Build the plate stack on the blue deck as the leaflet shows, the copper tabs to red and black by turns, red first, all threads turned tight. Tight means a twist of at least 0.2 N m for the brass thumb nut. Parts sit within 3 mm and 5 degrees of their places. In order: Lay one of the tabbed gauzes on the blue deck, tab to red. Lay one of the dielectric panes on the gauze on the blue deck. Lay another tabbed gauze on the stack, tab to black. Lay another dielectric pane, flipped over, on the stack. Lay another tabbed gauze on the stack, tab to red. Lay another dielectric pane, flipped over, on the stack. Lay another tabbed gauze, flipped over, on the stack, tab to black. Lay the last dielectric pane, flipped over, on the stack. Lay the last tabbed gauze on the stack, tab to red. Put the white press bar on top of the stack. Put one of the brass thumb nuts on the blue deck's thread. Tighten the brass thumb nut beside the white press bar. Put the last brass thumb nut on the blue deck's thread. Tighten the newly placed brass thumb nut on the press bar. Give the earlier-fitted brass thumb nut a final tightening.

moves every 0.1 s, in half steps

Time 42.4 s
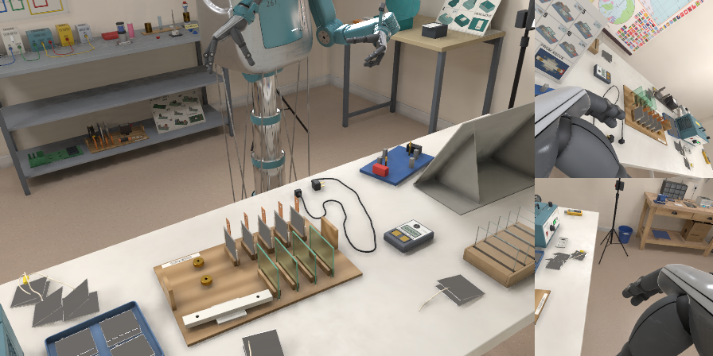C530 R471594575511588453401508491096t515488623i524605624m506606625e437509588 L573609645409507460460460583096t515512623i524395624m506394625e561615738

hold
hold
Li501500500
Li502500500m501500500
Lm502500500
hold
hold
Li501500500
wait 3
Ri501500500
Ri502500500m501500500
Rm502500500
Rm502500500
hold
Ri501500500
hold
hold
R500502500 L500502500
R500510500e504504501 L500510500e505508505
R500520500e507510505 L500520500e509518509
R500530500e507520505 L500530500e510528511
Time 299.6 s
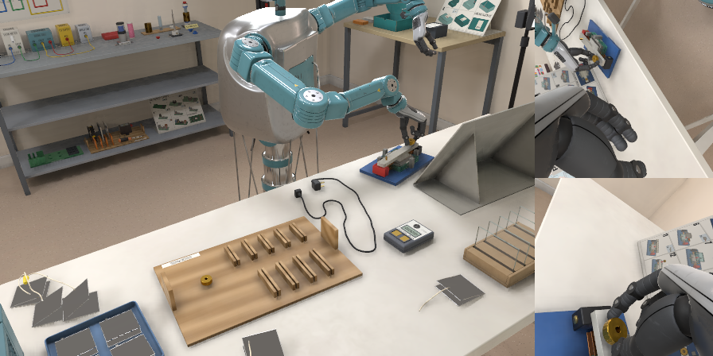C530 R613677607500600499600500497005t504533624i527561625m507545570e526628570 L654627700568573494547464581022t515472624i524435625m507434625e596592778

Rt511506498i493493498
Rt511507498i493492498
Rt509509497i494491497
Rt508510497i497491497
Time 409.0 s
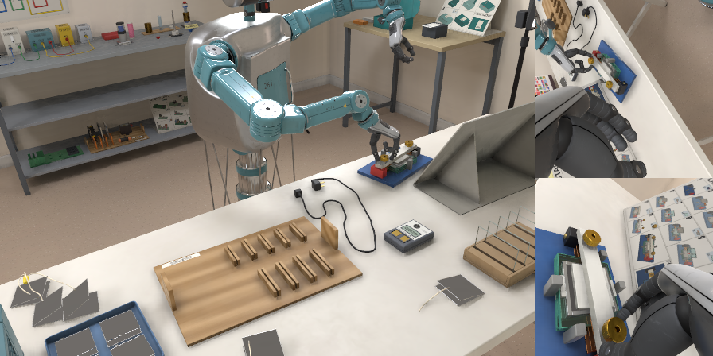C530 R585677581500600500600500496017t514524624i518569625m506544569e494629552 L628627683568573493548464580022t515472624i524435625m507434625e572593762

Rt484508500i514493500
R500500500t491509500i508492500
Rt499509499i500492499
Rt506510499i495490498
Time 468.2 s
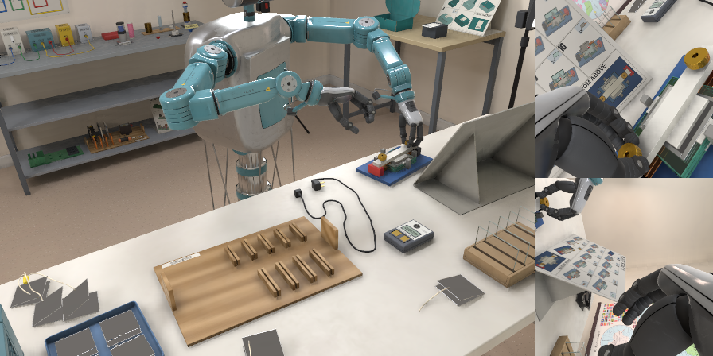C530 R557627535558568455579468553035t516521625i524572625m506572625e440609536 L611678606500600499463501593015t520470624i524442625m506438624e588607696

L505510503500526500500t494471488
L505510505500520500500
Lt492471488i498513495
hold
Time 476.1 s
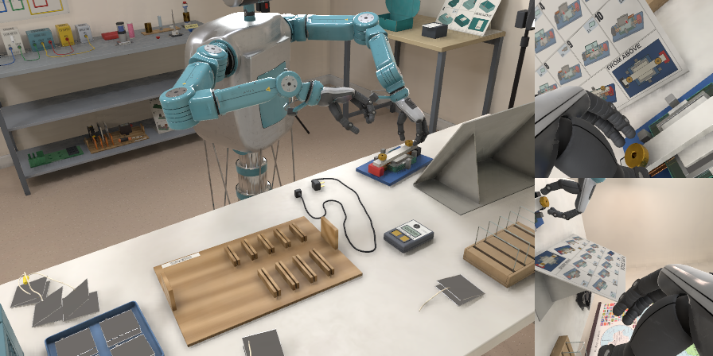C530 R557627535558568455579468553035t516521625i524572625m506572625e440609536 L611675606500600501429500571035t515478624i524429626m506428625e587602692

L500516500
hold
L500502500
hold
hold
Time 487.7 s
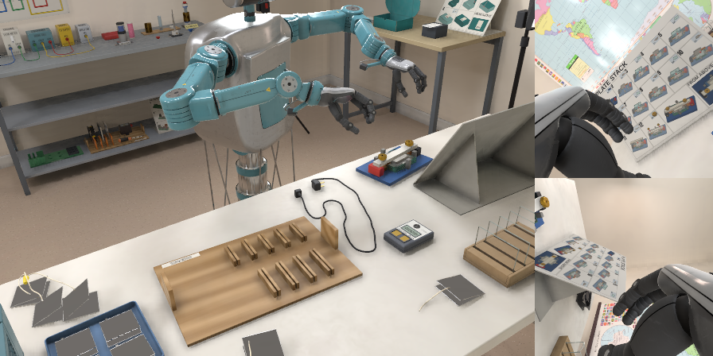C530 R557627535558568455579468553035t516521625i524572625m506572625e440609536 L621647643535588469444546569050t515486625i524421626m506421625e582605747

done
